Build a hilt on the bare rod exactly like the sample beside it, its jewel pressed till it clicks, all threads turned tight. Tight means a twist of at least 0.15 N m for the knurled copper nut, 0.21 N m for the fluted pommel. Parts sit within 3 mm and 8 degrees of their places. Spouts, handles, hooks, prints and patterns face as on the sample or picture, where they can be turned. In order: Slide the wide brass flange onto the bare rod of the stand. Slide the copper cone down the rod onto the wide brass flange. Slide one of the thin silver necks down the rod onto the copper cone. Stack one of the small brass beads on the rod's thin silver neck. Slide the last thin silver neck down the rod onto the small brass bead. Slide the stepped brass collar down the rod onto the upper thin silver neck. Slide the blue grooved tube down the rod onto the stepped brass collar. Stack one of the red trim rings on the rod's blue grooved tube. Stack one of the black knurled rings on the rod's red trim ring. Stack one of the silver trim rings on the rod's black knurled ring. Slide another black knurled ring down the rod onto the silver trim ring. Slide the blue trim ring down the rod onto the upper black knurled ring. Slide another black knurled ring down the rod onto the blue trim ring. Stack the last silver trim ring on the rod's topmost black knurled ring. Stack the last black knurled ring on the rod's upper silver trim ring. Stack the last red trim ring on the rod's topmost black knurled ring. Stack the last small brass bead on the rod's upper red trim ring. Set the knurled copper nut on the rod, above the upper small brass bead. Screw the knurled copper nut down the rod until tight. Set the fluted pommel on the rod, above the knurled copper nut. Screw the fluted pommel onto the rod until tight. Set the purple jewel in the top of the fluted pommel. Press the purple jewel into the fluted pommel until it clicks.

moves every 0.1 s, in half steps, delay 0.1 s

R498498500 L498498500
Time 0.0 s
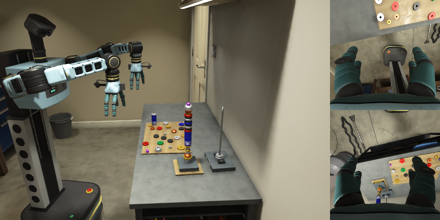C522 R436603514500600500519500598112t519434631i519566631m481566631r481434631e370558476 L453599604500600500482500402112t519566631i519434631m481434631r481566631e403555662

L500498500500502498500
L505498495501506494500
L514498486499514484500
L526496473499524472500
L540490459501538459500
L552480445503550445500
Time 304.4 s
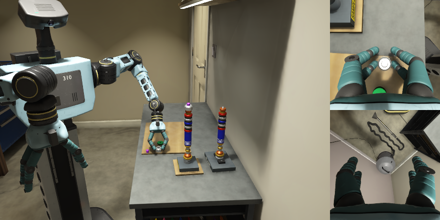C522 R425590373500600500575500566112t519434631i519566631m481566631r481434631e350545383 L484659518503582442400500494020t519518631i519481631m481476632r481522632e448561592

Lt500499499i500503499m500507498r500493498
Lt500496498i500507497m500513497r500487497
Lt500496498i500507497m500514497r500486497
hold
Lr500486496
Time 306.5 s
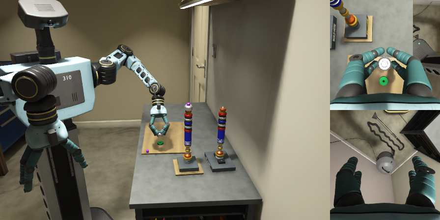C522 R425590373500600500575500566112t519434631i519566631m481566631r481434631e350545383 L487635518504582443400500494003t519511629i519492628m481477632r481521632e436552594

L593406501498490500500e532512497
L603414499498490498500
L609420499498488498500
L611422498498488498500
L611424496500488498500
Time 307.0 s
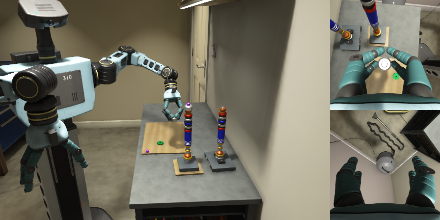C522 R425590373500600500575500566112t519434631i519566631m481566631r481434631e350545383 L507615518507582443401500488003t519511629i519492628m481477632r481521632e442553593

L608422489500488498500
L603422475500488498500
L591422451500488498500
L580426428500486498500
L566430408500486498500
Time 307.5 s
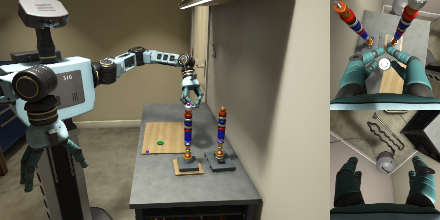C522 R425590373500600500575500566112t519434631i519566631m481566631r481434631e350545383 L530599515512582444402500480003t519511629i519492628m481477632r481521632e458554587

L556438398500488498500
L560448395500488498500
L571460399498488498500
L587476411498486498500
L594490428500488498500
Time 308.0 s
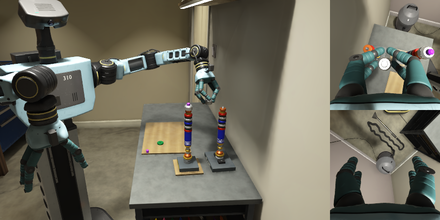C522 R425590373500600500575500566112t519434631i519566631m481566631r481434631e350545383 L544587495516582445404500472003t519511629i519492628m481477632r481521632e477558572

L581498448500490498500
L559500466
L531500481
hold
hold
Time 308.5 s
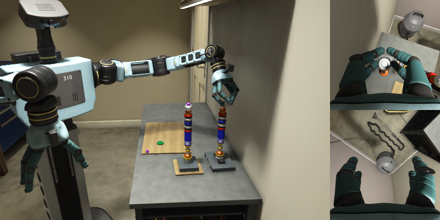C522 R426590373500600500575500567112t519434631i519566631m481566631r481434631e350545383 L560586484519582445406499466003t519511629i519492628m481477632r481521632e488563555

hold
hold
L498498500500498500500
hold
L496498501
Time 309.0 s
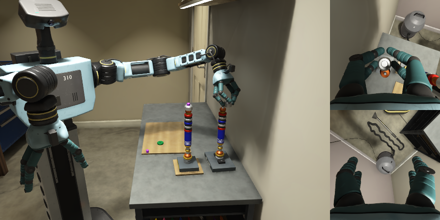C522 R425590373500600500575500566112t519434631i519566631m481566631r481434631e350545383 L561586484520582446406500465003t519511629i519492628m481477632r481521632e488563555

hold
hold
L492498513
L486500527502498500500
L481502535
L481504535
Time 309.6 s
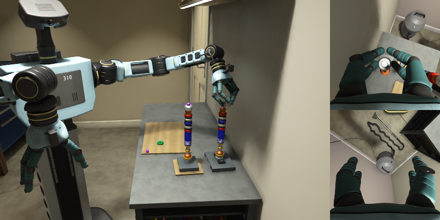C522 R426590373500600500575500566112t519434631i519566631m481566631r481434631e350545383 L560587486520582446407500465003t519511629i519492628m481477632r481521632e487563557

L484508527
L490510516
L493510507
L496510503
L496510501
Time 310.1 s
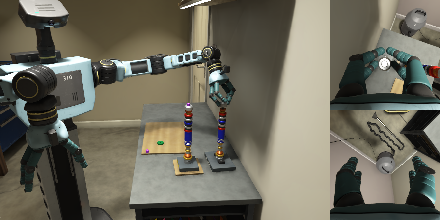C522 R425590373500600500575500566112t519434631i519566631m481566631r481434631e350545383 L558589490521582447407500464003t519511629i519492628m481477632r481521632e485562562

L496510501
hold
hold
hold
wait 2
Lt500501500i500499500m500512497r500489497
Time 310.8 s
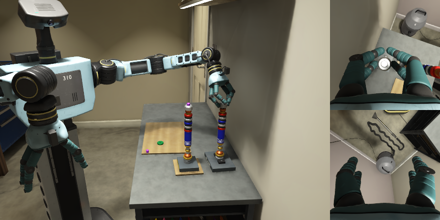C522 R425590373500600500575500566112t519434631i519566631m481566631r481434631e350545383 L558590490521582447407500464003t519511629i519492628m481476631r481521631e484562562

Lt500508501i500491502m500505498r500496498
Lt500516502i500482503m500497499r500505499
Lt500517502i500480503m500494500r500509500
Lt500512501m500494500r500509500
Lr500506500
Lm500498500r500502500
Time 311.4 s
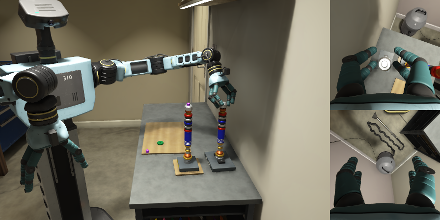C522 R426590373500600500575500567112t519434631i519566631m481566631r481434631e350545383 L558591491520582447407500464039t519528631i519473631m481472631r481528631e484562562

hold
hold
hold
L500492500497486509500
L502484502497472519500
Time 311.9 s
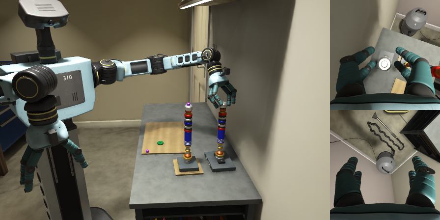C522 R425590373500600500575500566112t519434631i519566631m481566631r481434631e350545383 L558591491520582447407500464044t519530631i519470631m481470631r481530631e484562562

L505474505495450533500
L505470507493432546500
L506470509493412554500
Re504500501 L506472511492400560500e517492467
L502482512492392562500
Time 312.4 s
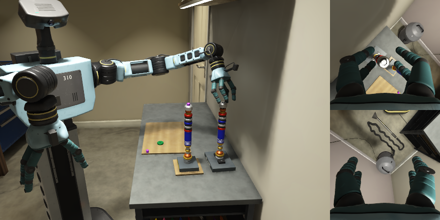C522 R425590373500600500575500566112t519434631i519566631m481566631r481434631e350545383 L559586492519586452435474429044t519530631i519470631m481470631r481530631e487562558

L500492514492386562500
L496502513493384560500
L494504511493384558500
L491502509495382556500
L489496508494382554500
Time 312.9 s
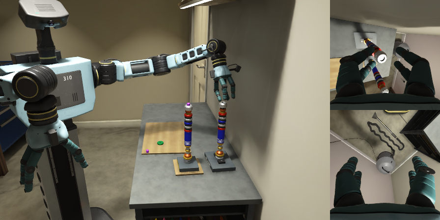C522 R425590373500600500575500566112t519434631i519566631m481566631r481434631e350545383 L560585495515591461522458412044t519530631i519470631m481470631r481530631e489561554

L487492506496380551500
L484492503498380549500
L486494500499378545500
L486494498499376543500
L487496496500376540500
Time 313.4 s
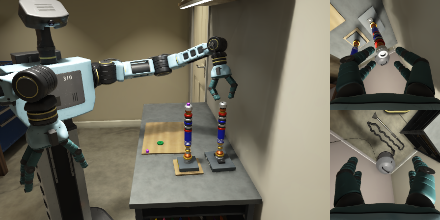C522 R425590373500600500575500566112t519434631i519566631m481566631r481434631e350545383 L558585496512595471592478466044t519530631i519470631m481470631r481530631e490561550

L487498496502376538500
L489500494502376536500
L493500493503374532500
L494500491505372530500e508486464
L496500490506372527500e508488460
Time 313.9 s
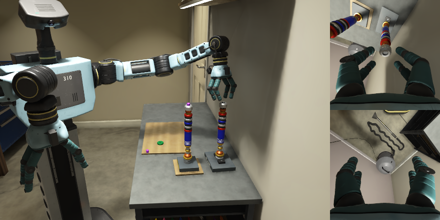C522 R425590373500600500575500566112t519434631i519566631m481566631r481434631e350545383 L556585495508598481585503553044t519530631i519470631m481470631r481530631e492560545

L496500490506372523500
L499500492507372521500
L499502494507372519500
L501500496509372517500
L499500496510380513500
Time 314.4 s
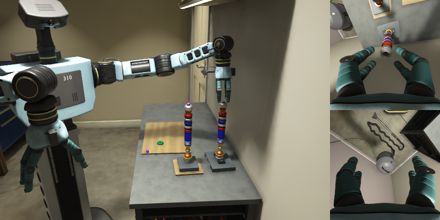C522 R425590373500600500575500566112t519434631i519566631m481566631r481434631e350544383 L556585493504600492507508599044t519530631i519470631m481470631r481530631e493558537

L500498498509392509500
L500498498509412505500
L500498500507432503500
L498498500504458501500
hold
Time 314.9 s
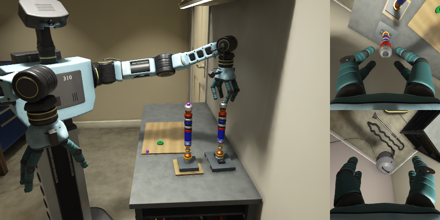C522 R425590373500600500575500566112t519434631i519566631m481566631r481434631e350544383 L557586493501600499442501582044t519530631i519470631m481470631r481530631e494556530

hold
hold
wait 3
L494498501
hold
hold
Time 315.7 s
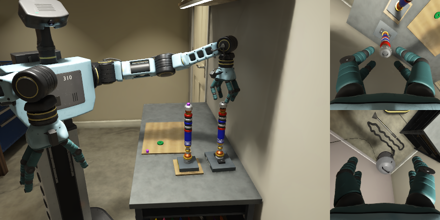C522 R425590373500600500575500566112t519434631i519566631m481566631r481434631e350544383 L557586493501600500438500579044t519530631i519470631m481470631r481530631e494556530

hold
L494512499t500495500i500505500m500505500r500495500
L494526499
L496536501t500495500i500505500m500505500r500495500
L496536503500500502500t500495500i500506500m500505500r500495500
L496526501t500499500i500503500m500502500r500498500
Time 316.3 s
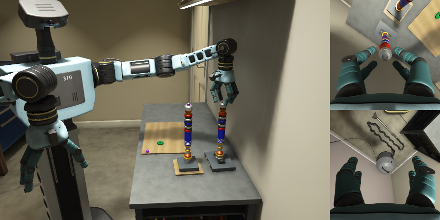C522 R425590373500600500575500566112t519434631i519566631m481566631r481434631e350544383 L557589493501600500438500579035t519525631i519474631m481474631r481526631e494558531

Lt500495499i500508498m500507498r500493498
Lt500498499i500503499m500502499r500497499
L496498501t500495499i500507498m500507498r500493498
Lt500499500i500501500m500501500r500499500
Lt500497499i500506498m500506499r500495499
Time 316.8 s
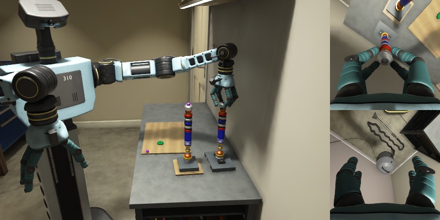C522 R425590373500600500575500566112t519434631i519566631m481566631r481434631e350544383 L557593493500600500438500579023t519520630i519481630m481480630r481520630e494560532

Lt500497501i500502501m500502501r500499501
L498498500498502498500r500498501
Lt500498501i500501501m500497501r500498501
L498498502500498498500t500496500i500503501r500497501
Lt500495500i500504501r500502501
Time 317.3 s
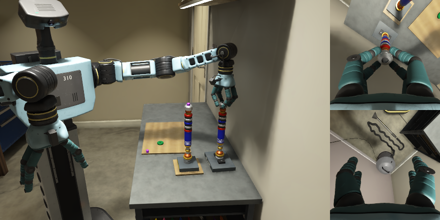C522 R425590373500600500575500566112t519434631i519566631m481566631r481434631e350544383 L557592493500600500439500579016t519516631i519485631m481483630r481517631e494560532

L498498500500500500500t500495500i500499500r500502500
L496500501500512500500t500498499i500503498m500504499r500496498
L496500501500530500500t500496498i500508497m500509498r500490497
L498500500500556500500i500507498m500507499r500491498
L498498500500580500500t500498499i500505498m500503499r500495499
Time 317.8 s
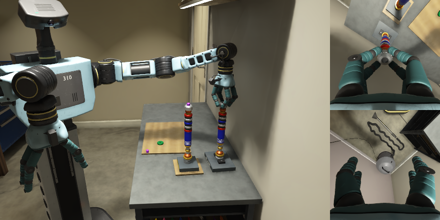C522 R425590373500600500575500566112t519434631i519566631m481566631r481434631e350544383 L557592493500600500443500582011t519513631i519486631m481483630r481515630e494560532

L498498500500604498500t500498499i500505498
L498498500500620498500t500497499i500506498m500503499r500494498
L498498500500630498500t500496498m500504498r500493497
L498498500502634500500i500508497m500505498r500492497
L498498500502636500500
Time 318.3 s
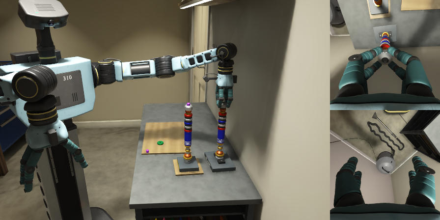C522 R425590373500600500575500567112t519434631i519566631m481566631r481434631e350544383 L557593493500600499513501599010t519513630i519487631m481485630r481514630e494559533

L496498501502636500500
L496498501500638498500
L496498501500638498500
L496498501500636498500
L496498499502636498500
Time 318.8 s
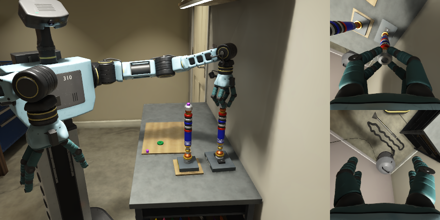C522 R425590373500600500575500567112t519434631i519566631m481566631r481434631e350544383 L557593493500600499590500544009t519512630i519487630m481485629r481514630e494559533

L496498499502636498500
L496498499502638500500
L496498501502638500500
L496498501500638500500
L496498501500636498500
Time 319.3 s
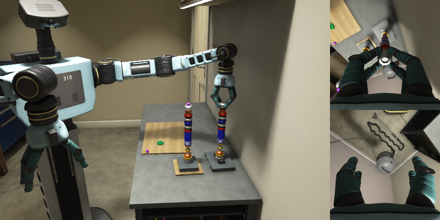C522 R425590373500600500575500567112t519434631i519566631m481566631r481434631e350544383 L557593493500600500586500449009t519512630i519487630m481485629r481514630e494558533

L496498501500636498500
L496498501500636498500
L496498501502636500500
L496498501502636500500
L496498501500638498500
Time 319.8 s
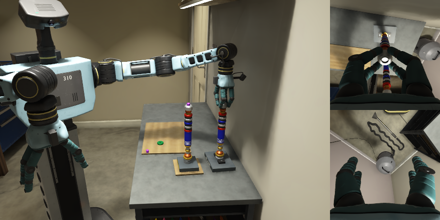C522 R425590373500600500575500566112t519434631i519566631m481566631r481434631e350544383 L557593493500600500505500400009t519512630i519487630m481485629r481514630e494558533

L496498501500638498500
L496498501500638498500t499497499
L496498501500636500500
L496498501500636500500
L496498501502632500500
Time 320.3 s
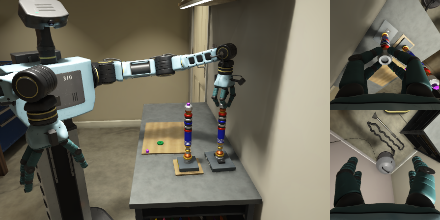C522 R425590373500600500575500566112t519434631i519566631m481566631r481434631e350544383 L557593493501600499419500441009t519512630i519487630m481486629r481514630e494558533

L496498501502626498500
L496498501500610500500
L496498501500588500500
L496498501500562500500
hold
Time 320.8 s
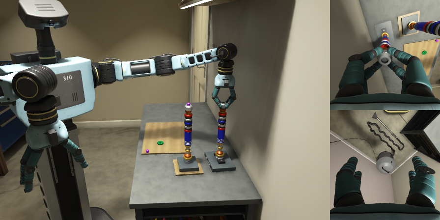C522 R425590373500600500575500566112t519434631i519566631m481566631r481434631e350544383 L557593493500600500403500523009t519513630i519487630m481485629r481514630e494557533

Lt500499500i500505498m500501500r500496498
L496498501500504500500
hold
hold
Li500503499r500496499
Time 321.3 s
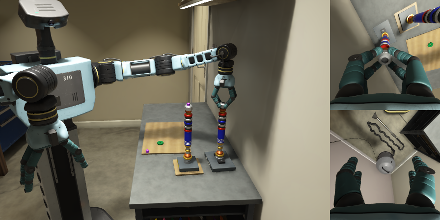C522 R425590373500600500575500566112t519434631i519566631m481566631r481434631e350544383 L557593493500600499407500537011t519513631i519486631m481484630r481515630e494557533

Lt500499500i500501500m500501500r500499500
Lt500501500i500499500m500499500r500501500
Lt500503500i500497500m500497500r500503500
Lt500505500i500495500m500495500r500505500
hold
Lt500503500i500497500m500498500
Lt500503500i500497500
L496498501500498500500m500500501
L498498500500482500500i500498500m500499501r500501500
